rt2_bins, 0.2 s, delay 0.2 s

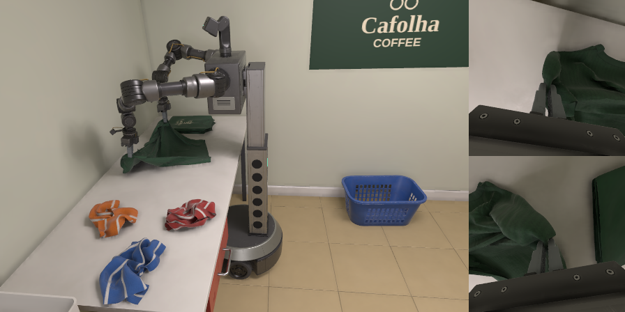R 500 -160 968, 0 0 -100, -4 -100 0, 8. L 557 292 943, 14 0 -99, -1 -100 0, 6. Base. Camera -232 1774 1723, 13 -88 -46, -99 -12 -4

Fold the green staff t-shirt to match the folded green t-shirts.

0 130 124 127 128 127 129 237 128 132 126 128 128 128 237 128 128 128
